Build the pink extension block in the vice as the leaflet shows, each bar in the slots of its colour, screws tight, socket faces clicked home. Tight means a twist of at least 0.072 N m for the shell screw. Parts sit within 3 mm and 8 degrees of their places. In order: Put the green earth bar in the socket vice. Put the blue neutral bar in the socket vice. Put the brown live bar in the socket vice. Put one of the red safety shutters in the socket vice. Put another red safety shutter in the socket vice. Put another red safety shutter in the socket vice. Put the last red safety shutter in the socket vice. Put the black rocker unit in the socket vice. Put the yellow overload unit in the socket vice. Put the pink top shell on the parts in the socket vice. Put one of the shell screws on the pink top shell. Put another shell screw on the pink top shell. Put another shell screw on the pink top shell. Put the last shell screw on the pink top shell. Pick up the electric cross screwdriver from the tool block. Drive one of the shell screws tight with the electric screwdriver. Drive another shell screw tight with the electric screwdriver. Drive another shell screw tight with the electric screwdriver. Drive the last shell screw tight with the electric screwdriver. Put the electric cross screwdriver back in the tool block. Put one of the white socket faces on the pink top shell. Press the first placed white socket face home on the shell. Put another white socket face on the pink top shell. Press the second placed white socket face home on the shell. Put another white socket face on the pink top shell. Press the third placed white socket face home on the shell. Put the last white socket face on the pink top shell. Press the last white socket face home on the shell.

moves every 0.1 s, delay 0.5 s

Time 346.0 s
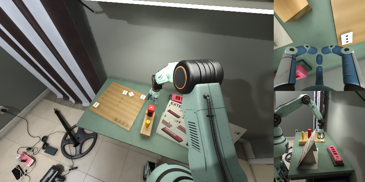C553 R536681359501600500475500597015t500485633i513508633m487508633e547554301

R446502475500488501500
R447502473500488500500
R447503472500488500500
R447503471500488501500
R448503471499488501500
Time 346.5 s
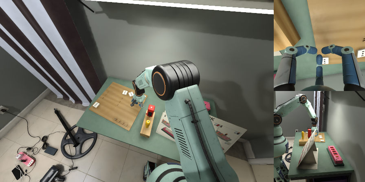C553 R504682348501600500454500589015t500485633i513508633m487508633e530553297

R453502474499489500500
R458504477500491500500
R469510483500493501500
R480516488500495501500
R491515495
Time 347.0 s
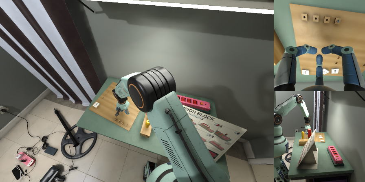C553 R476683333500600501435500576015t500485633i513508633m487508633e513554289

R497511499
R500506500
hold
R500500500
hold
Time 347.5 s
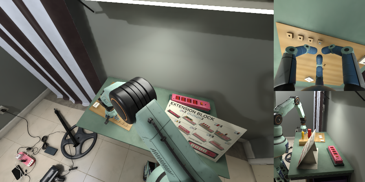C553 R459688324501600500425500566015t500485633i513508633m487508633e501559284

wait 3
R500506500
R500513500
R500515501
R500514501
R500512500
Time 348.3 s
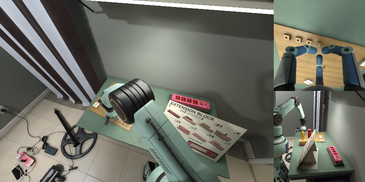C553 R458691324500600500425500566015t500485633i513508633m487508633e500562284

R500509500
R500505500
hold
hold
Rt500505500i496497500m505497500
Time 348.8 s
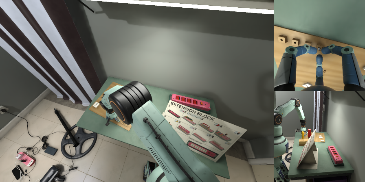C553 R458696324500600500425500566015t500485633i513508633m487508633e498566286

hold
Rt500505500i495497500
Rt500505500i495498500m501500499
Rt500502499i497499498m504498497
Rt500503497i496497496m506496495
hold
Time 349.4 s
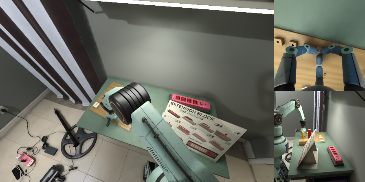C553 R458699324500600500425500566013t500486633i513507633m487508633e498568286

Rt500504498i496496497m504497498
Ri495496497m505497498
Rt500505497i494496496m506497497
Ri493495495m506497496
R500500500t500506496m507496495
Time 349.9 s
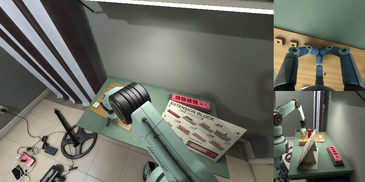C553 R458699324500600500425500566003t500490632i509505632m492505631e498568286

R500494500i492494494m508496494
R501486501
R506473502499501500500t500504497i494496495m505497496
R514466505499503500500t500504498i495497496m504497497
R530472513500506500500
R545483519500509500500t500503498i495497497m503497498
R554490522500511500500
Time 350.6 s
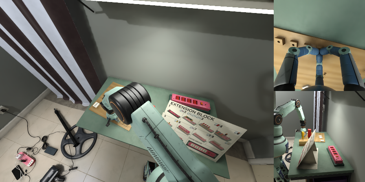C553 R458697324500600500425500566003t500490633i509505633m493505632e498567286

R555494523500511499500m503497497
R555495523500511499500i496498497m503498497
R556495523500512499500i496497497
R556496523500512500500i496498497
R557496523500512500500
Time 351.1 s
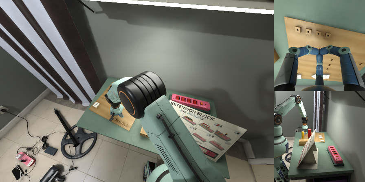C553 R471684329499600500431499573003t500490633i509504633m493505632e508555287

R557496524500511499500
R556497523500511499500
R556498523500512499500i497498497
R557498524500512499500
R556498524500511499500m503497497
